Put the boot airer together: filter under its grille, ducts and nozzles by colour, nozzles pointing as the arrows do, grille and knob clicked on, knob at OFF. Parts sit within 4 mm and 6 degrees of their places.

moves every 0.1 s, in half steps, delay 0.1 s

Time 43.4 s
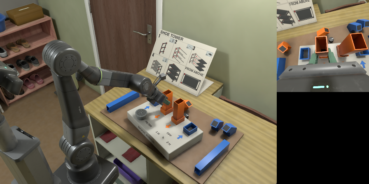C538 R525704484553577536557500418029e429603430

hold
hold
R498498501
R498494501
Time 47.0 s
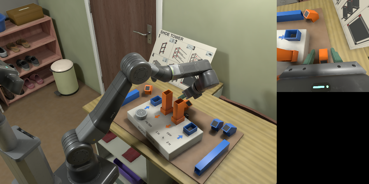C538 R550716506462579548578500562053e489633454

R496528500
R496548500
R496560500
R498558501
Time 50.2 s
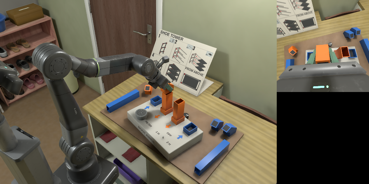C538 R527684485551579535556500417037e422602424

R500502500
hold
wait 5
R500500500
hold
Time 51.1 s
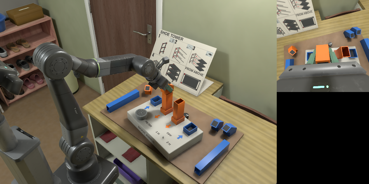C538 R527684486551579535557500417037e423602424

hold
hold
R500502500
R502506499
R502510499497500499500
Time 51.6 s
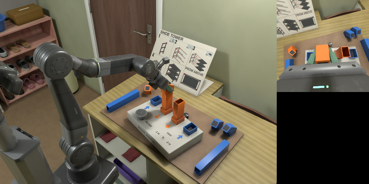C538 R527685486551579535557500417037e423602425

R500512500
R496518502
R496524500
R497532499
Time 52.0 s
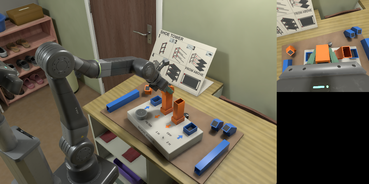C538 R528688486552579534557499418037e424602426

R500548500498502505500
R501554502495502507500
R504558503494500510500
R503550501495500509500
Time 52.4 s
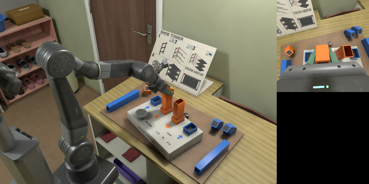C538 R527691486552578534556498417037e425602427

hold
hold
R500518500497500504500
R497504499498500501514
R497500499
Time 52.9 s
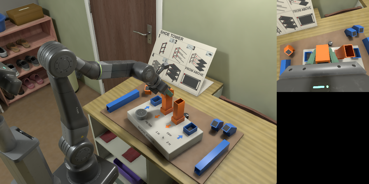C538 R528692486551579534556499417037e426603427

hold
hold
R500494500500500500500
R499474498
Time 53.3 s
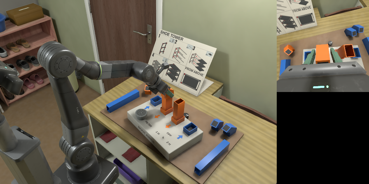C538 R527692486551579533556499417051e426603427

R497450499
R501426502496500497500
R512410507489498492500
R536420518470494484500
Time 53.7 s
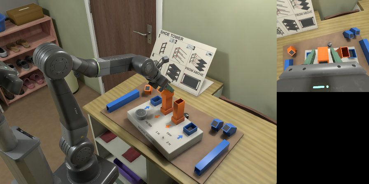C538 R528682486552579533556497417051e422602424

R555442526448490476500
R569480526436488478500
R570510519430488485493
R563534500425488497500
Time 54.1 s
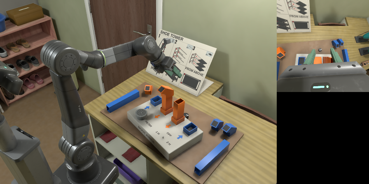C538 R538669490562578510559462429051e430603432

R554544482424490508500
R542550477427490518500
R530556479430490530500
R516564483435492541500
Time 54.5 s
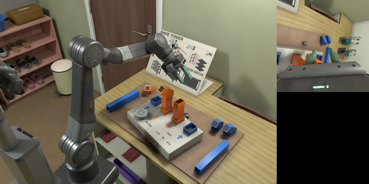C538 R551678488559575471567434465044e447609451

R505568487441494551500
R497574490449494560500
R495578489459494567500
R491588491472494570500
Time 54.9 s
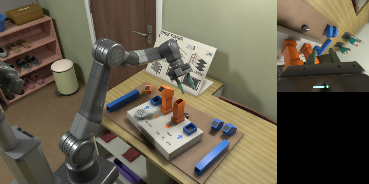C538 R553693486533572439590456497044e465623468

R490596494481496565500
R494596496491498540500
R497588499498500514500
R496568497
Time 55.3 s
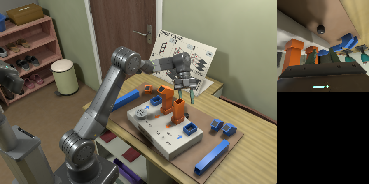C538 R552714485504569428600499504044e480639479

R499548498
R500530500
R498516501
R497506499
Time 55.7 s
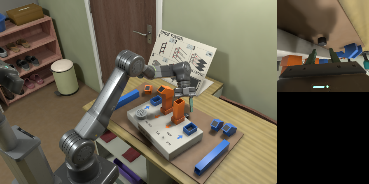C538 R552726484503569428600501504044e483644481

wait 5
R497498499
hold
hold
R497512499
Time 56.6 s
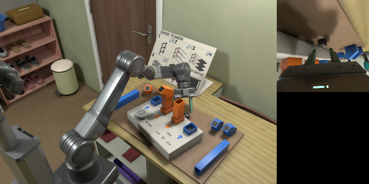C538 R552727484503569428600500504044e483644482

R497524499
R499526498
R499520498
R496512497
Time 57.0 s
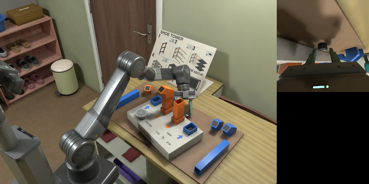C538 R552731484503569428600500504044e484646483

R497506499500500500460
R497502499500500500460
R497500499500500500460
R497498499502500499460
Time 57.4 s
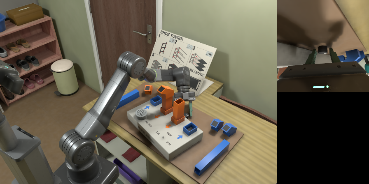C538 R552733484503569428600500504043e484647483

R497498499502500499490
R497498499499500498490
R499494498499500498490
R499474498500500500500
